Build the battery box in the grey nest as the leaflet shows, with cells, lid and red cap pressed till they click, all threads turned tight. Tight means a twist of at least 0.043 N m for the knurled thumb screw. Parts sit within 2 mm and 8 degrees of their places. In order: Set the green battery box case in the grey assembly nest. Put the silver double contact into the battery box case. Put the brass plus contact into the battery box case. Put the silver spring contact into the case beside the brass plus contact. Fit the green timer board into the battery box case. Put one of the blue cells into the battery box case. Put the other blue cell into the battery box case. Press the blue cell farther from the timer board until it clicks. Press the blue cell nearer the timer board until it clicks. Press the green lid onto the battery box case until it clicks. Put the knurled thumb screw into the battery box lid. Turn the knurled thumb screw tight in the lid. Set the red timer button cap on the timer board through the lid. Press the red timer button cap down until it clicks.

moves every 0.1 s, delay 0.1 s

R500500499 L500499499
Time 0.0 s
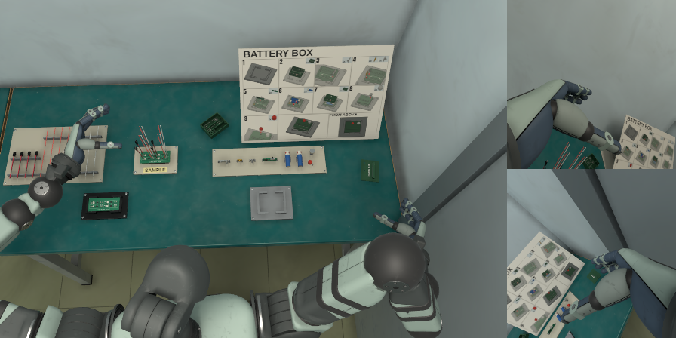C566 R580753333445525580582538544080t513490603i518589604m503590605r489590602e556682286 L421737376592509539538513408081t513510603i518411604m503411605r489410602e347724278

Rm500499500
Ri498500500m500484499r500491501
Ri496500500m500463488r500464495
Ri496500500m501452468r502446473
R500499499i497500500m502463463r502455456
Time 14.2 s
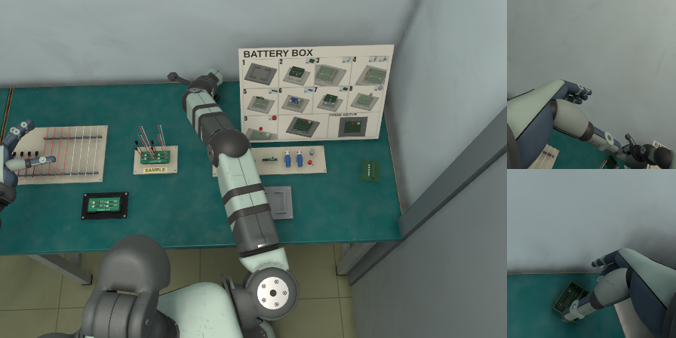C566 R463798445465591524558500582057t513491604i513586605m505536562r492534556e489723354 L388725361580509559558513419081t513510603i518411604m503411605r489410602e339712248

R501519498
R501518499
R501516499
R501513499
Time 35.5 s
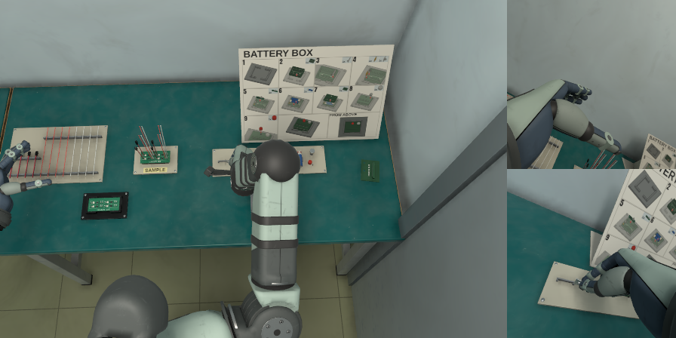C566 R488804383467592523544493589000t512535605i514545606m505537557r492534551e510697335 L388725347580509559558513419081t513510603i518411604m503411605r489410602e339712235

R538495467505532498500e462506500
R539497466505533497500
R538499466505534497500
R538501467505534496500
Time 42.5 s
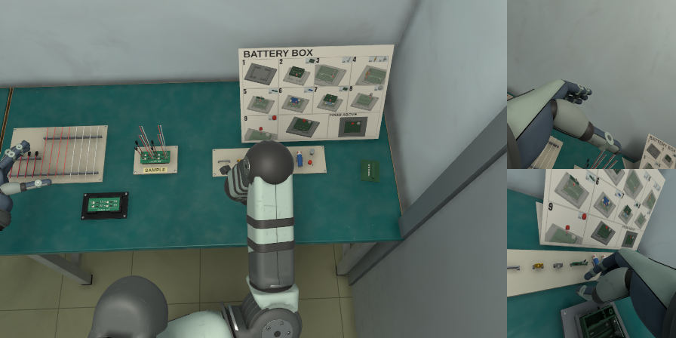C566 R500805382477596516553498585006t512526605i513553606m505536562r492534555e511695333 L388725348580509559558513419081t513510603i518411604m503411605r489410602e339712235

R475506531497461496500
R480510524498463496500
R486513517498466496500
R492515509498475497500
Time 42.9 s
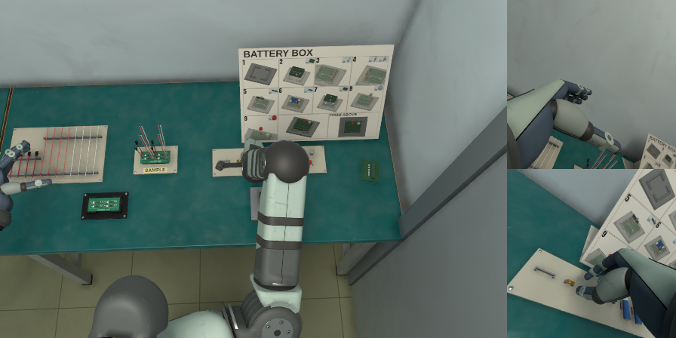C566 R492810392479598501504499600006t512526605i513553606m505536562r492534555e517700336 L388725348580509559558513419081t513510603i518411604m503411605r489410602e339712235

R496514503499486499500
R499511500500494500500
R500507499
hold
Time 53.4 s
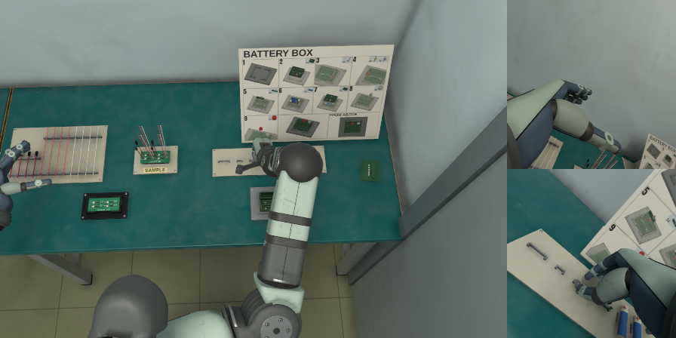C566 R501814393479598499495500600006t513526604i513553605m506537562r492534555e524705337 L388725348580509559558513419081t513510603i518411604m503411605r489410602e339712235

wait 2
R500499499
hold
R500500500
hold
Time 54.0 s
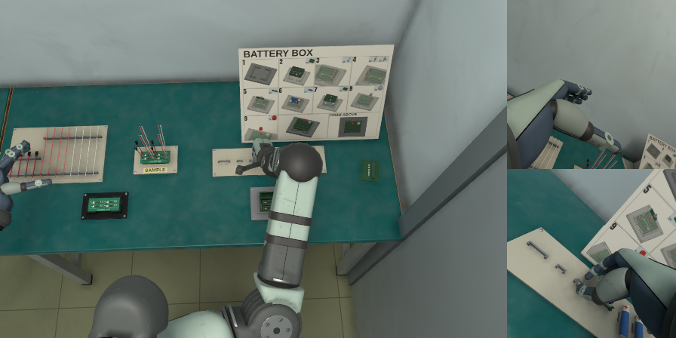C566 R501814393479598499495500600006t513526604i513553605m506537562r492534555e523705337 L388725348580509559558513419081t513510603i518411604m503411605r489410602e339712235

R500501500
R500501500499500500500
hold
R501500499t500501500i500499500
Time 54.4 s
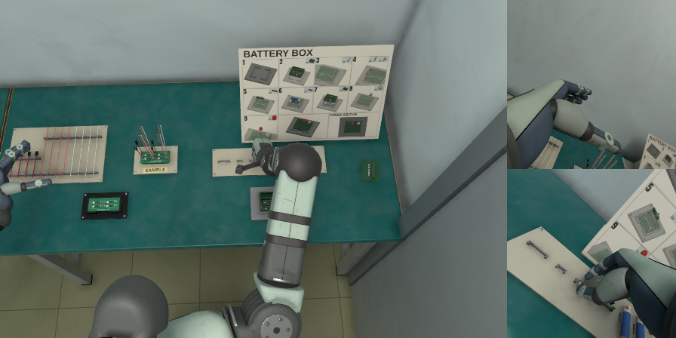C566 R501815393479598498495501600006t513526604i513553605m506537562r492534555e523706338 L388725348580509559558513419081t513510603i518411604m503411605r489410602e339712235

R501500499t500505500i501496500
hold
Rt500505500i501496500
Rt500504500i500496500
Rt500504500i500496500
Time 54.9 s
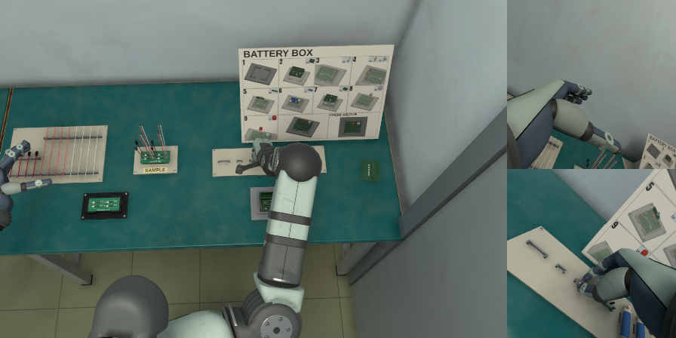C566 R501815393479598498495501600000t513531604i514549605m506537562r492534555e523706338 L388725348580509559558513419081t513510603i518411604m503411605r489410602e339712235

Rt500504500i500496500
Rt499504500i500495500
Rt500501500i500497500
R500495499t500505498i501495498m500500499r500500499
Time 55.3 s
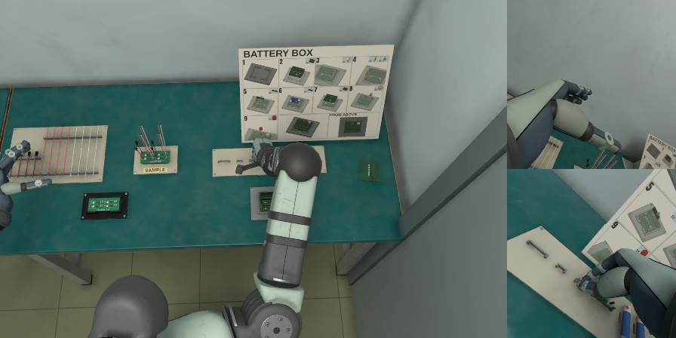C566 R501815393479598498495501600000t513534605i514545606m506537562r492534555e523706338 L388725348580509559558513419081t513510603i518411604m503411605r489410602e339712235

R500490499t501506497i501495497m500500497r500500497
R501490499t501510497i501493498
R501493499500498500500i501495498m500500497
R501492497501492501500t501510498m500500497r500500498
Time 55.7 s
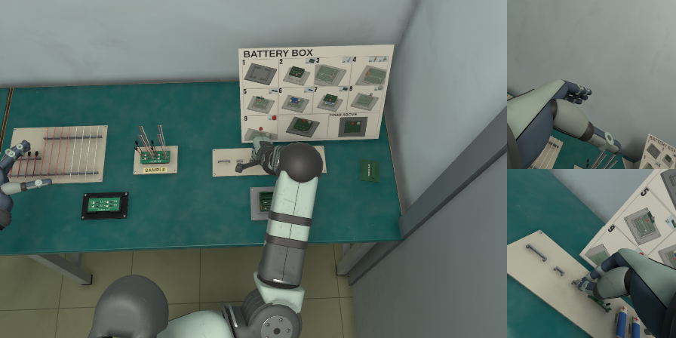C566 R501811393479598498494501600000t513533605i514543605m506537559r492534552e524703337 L388725348580509559558513419081t513510603i518411604m503411605r489410602e339712235

R501489494502486501500r500500498
R503488488503478501500
R504489483504471502500
R506491476505468503500m500500499r500501499
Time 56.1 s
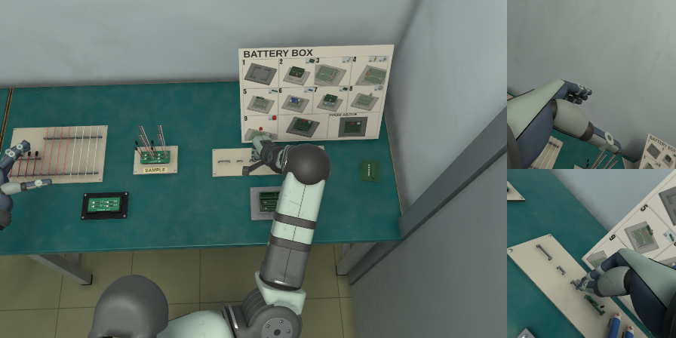C566 R502807389479598496469497595000t513534606i514543605m506537557r492534551e530702334 L388725348580509559558513419081t513510603i518411604m503411605r489410602e339712235

R507493471504468503500
R507496466504467503500
R507497465503467504500
R507499467502467504500
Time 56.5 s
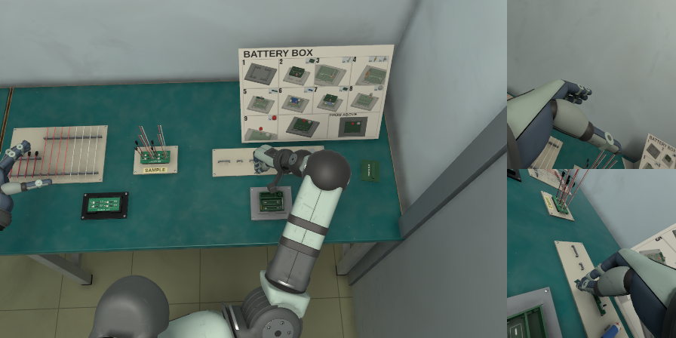C566 R505805375477597491425488564000t513534606i514543605m506537556r492535550e538704332 L388725348580509559558513419081t513510603i518411604m503411605r489410602e339712235

R507501469502467505500
R506502473501468505500
R505503479501469505500
R503505486501474504500
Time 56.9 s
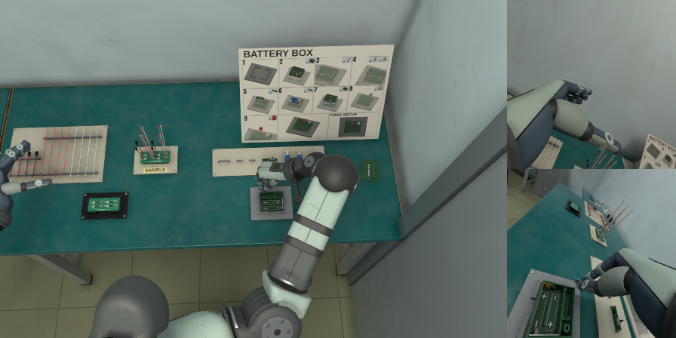C566 R507805364476596483406481527000t513534606i514543605m506537556r492535550e541711334 L388725348580509559558513419081t513510603i518411604m503411605r489410602e339712235

R502506491500481503500
R501505495499489501500
R500505498
hold
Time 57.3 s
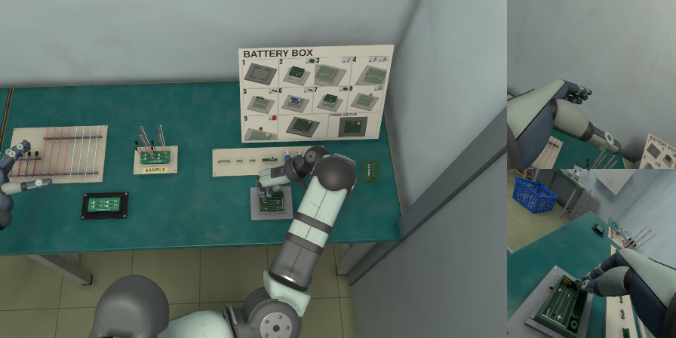C566 R508808361478595478403478503000t513534606i514543605m506537556r492535550e541716336 L388725348580509559558513419081t513510603i518411604m503411605r489410602e339712235

Rt502510497i500496499
hold
hold
R500500499499502499500
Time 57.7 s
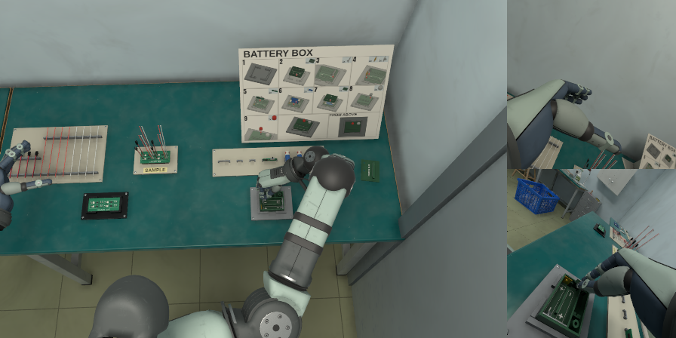C566 R508808361478595478403478504000t513535605i514544606m506537556r492535550e541717336 L388725348580509559558513419081t513510603i518411604m503411605r489410602e339712235

R500500499498505497500
R499501499498505496500
R498502499498504497500
R499503499
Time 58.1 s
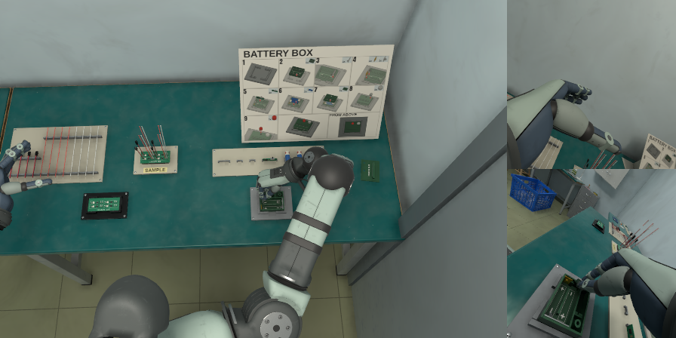C566 R508809361480595476402482510000t513535605i514544606m506537556r492535550e540715336 L388725348580509559558513419081t513510603i518411604m503411605r489410602e339712235

R498503499
R498501500
R498500501
R498500501
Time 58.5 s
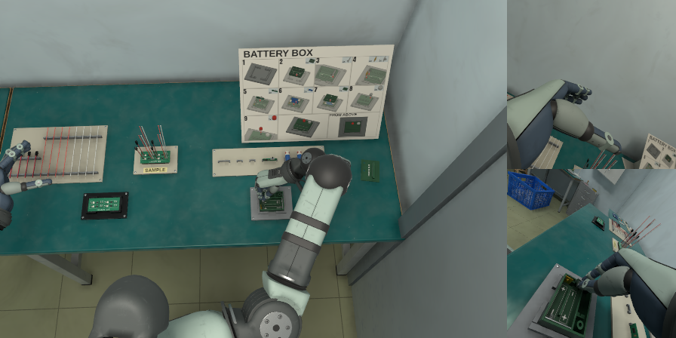C566 R507810361481595476402483511000t513535605i514544606m506537556r492535550e539716336 L388725348580509559558513419081t513510603i518411604m503411605r489410602e339712235

R498500501
R498500500
R498501499500501499500
R498501499501501496500
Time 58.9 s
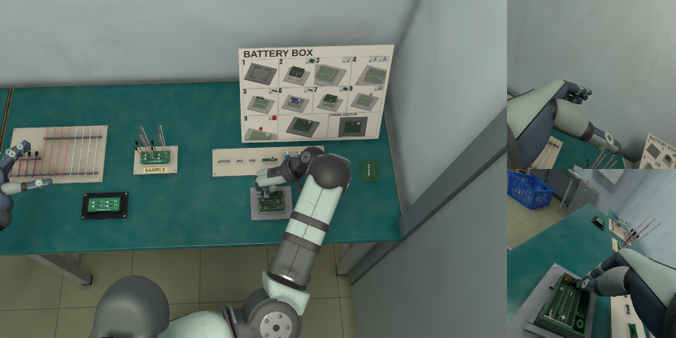C566 R506810362481595476402483511000t513535605i514544606m506537556r492535550e539716336 L389725348580509559558513419081t513510603i518411604m503411605r489410602e339712235

R498500498501500492500
R498500498501500491500
R498500499500500492500
R499499499500500495500
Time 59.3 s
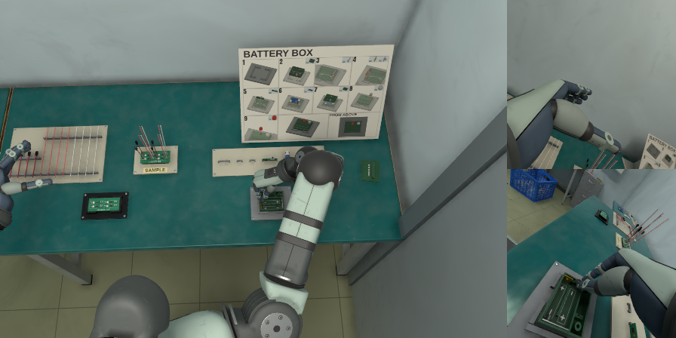C566 R506811362491597477401494512000t513535605i514544606m506537556r492535550e532711338 L388725348580509559558513419081t513510603i518411604m503411605r489410602e339712235

R500499499
hold
hold
hold
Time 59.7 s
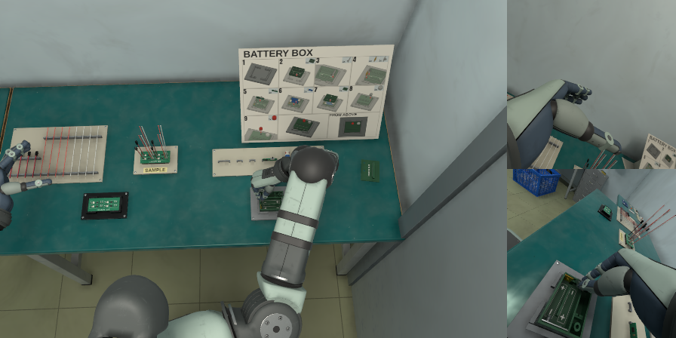C566 R506811362494597477401497512000t513535605i514544606m506537556r492535550e531710338 L388725348580509559558513419081t513510603i518411604m503411605r489410602e339712235

hold
hold
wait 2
Rt502507498i501496499
Rt500502500i500499500
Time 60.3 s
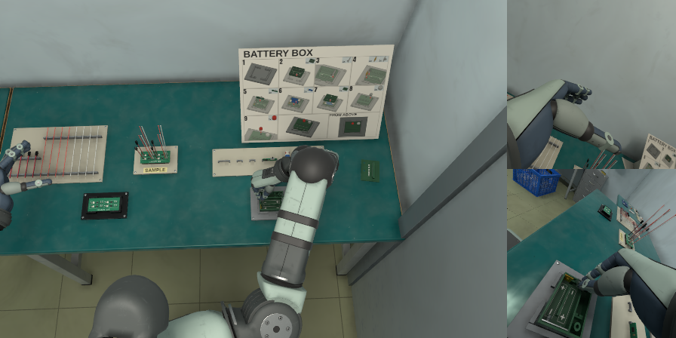C566 R506811362494597477401497512000t513535605i514544606m506537556r492535550e531710338 L388725348580509559558513419081t513510603i518411604m503411605r489410602e339712235

Rt500499500i500501500
hold
Rt500499499i500501500
Rt500499499i499503500
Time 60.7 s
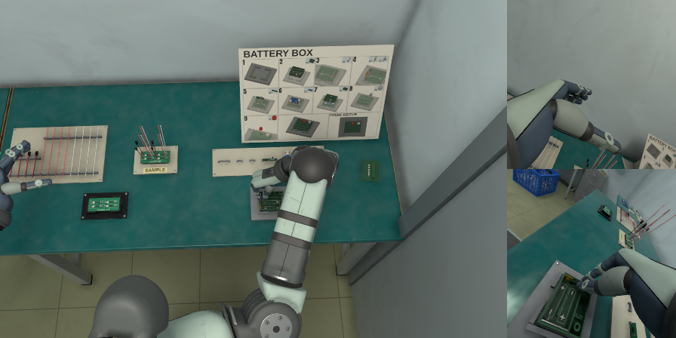C566 R506811362494597477401497512000t512532606i514544606m506537556r492535550e531710338 L388725348580509559558513419081t513510603i518411604m503411605r489410602e339712235

Rt500497499i499506500
Rt501494499i499510499m500500502r500499502
Rt500492499i498516499m500500504r500499504
Rt500495500i499507499m500500505r500499504
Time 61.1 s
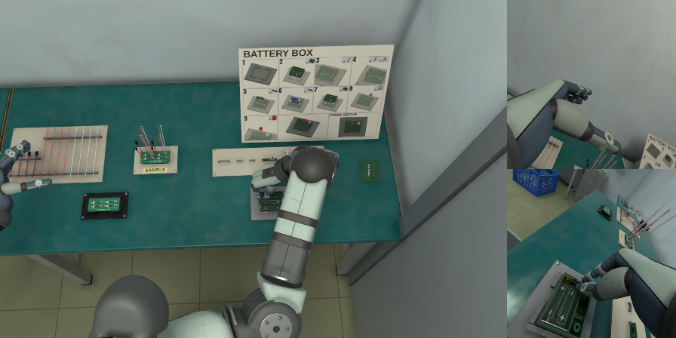C566 R506811362494597477401497512001t513529605i513548606m506537557r492535551e531710338 L388725348580509559558513419081t513510603i518411604m503411605r489410602e339712235

Rt500498500m500500502r500500503
Ri500497500m500500502r500500502
R500498499t500501500m500500502
R500493499
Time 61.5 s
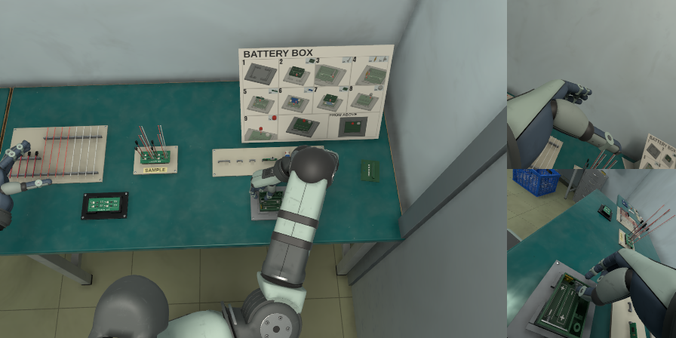C566 R506811362494597477401497512007t513525604i513553605m506536561r492534555e531710338 L388725348580509559558513419081t513510603i518411604m503411605r489410602e339712235

R500489499
R501490499500502500500
R501492501500506500500t500499500i500501500
R502493506501515500500
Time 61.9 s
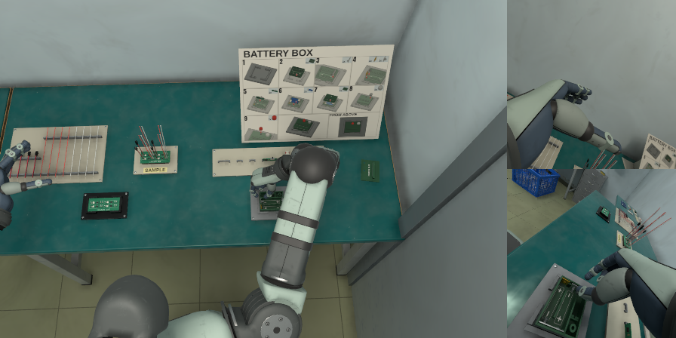C566 R506807362493597477401497516006t513526605i513553605m506537562r492534555e531707336 L388725348580509559558513419081t513510603i518411604m503411605r489410602e339712235

R504492512501524499500
R507494519501531499500i500501500
R509496527502535499500
R511498534502537498500
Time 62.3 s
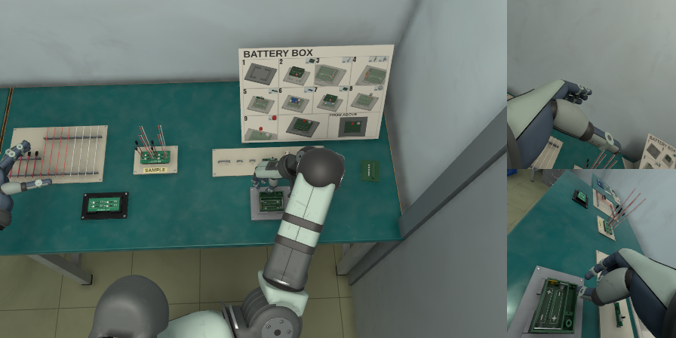C566 R508805369487597482413498550008t512525604i513554605m506537562r492534555e535702333 L388725348580509559558513419081t513510603i518411604m503411605r489410602e339712235

R511500538501537498500
R511502538501537498500
R510504534501536498500
R508507527500534498500
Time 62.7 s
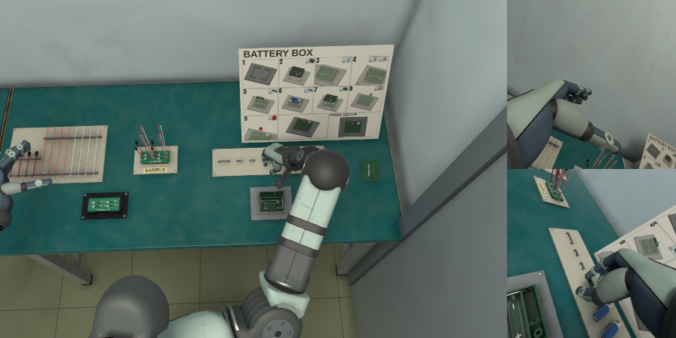C566 R513806385482598492453499588008t512525604i513554605m506537562r492534555e534701333 L388725348580509559558513419081t513510603i518411604m503411605r489410602e339712235

R505511519500531498500
R503513510501523499500
R501514504501514499500
R501511501500506499500
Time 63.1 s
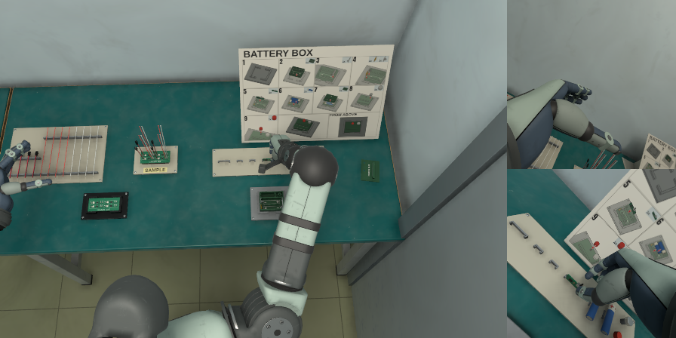C566 R515812393482598499493500600008t512525604i513554605m506537562r492534555e529704335 L388725348580509559558513419081t513510603i518411604m503411605r489410602e339712235

R501507500500502500500
hold
hold
hold
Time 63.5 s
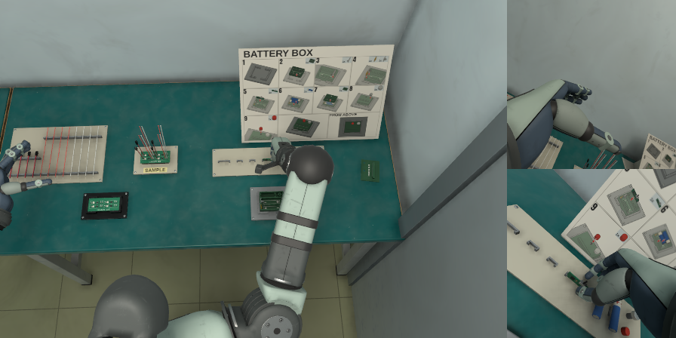C566 R515814393482598499495500600008t512525604i513554605m506537562r492534555e529705336 L388725348580509559558513419081t513510603i518411604m503411605r489410602e339712235

R500500499
R500501499
R500501499
R500501499
R500501499
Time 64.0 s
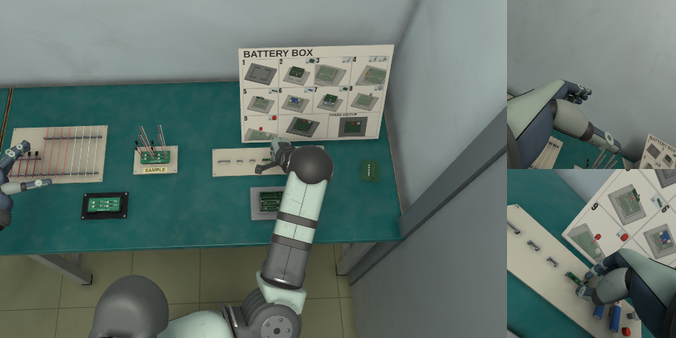C566 R515814393482598499495500600008t512525604i513554605m506537562r492534555e529706336 L388725348580509559558513419081t513510603i518411604m503411605r489410602e339712235

R500501499
hold
hold
Rt500502500i500499500
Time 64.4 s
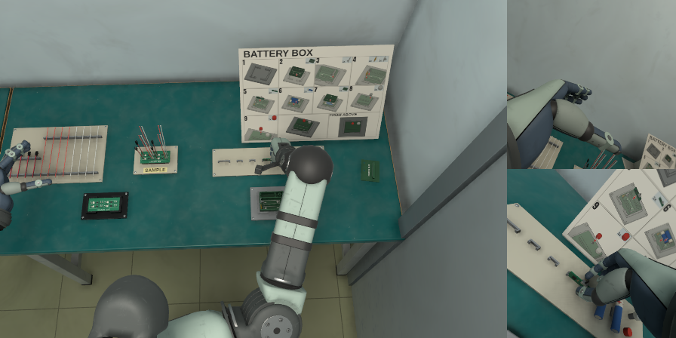C566 R514815393482598499495500600007t512525604i513554605m506537562r492534555e529706337 L388725348580509559558513419081t513510603i518411604m503411605r489410602e339712235

Rt500505500i500496500
Rt500505500
Rt500505500i500496500
Rt500501500i500499500
Rt501505498i501495498m500500499r500500499
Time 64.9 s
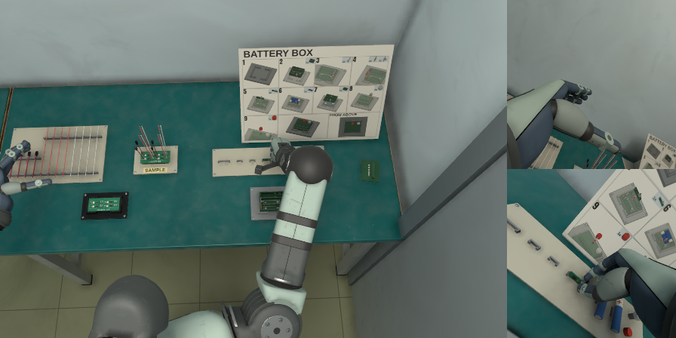C566 R514815393482598499495500600000t513530605i513550605m506537562r492534555e529706337 L388725348580509559558513419081t513510603i518411604m503411605r489410602e339712235

Rt500501500i500499500m499500500r500500501
Rt500501500
Rt500504499i500497499m500500499r500500499
Ri501495499m500500497r500500497
